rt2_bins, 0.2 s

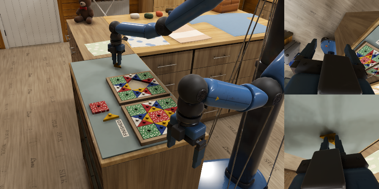R 289 -765 914, 0 0 -100, 43 -90 0, 23. L 632 118 1052, 0 0 -100, 0 -100 0, 94. Base. Camera 1080 471 1610, -53 -66 -54, -78 62 2

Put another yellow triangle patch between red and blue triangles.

0 127 128 128 130 127 128 254 128 128 128 128 128 128 0 128 128 128
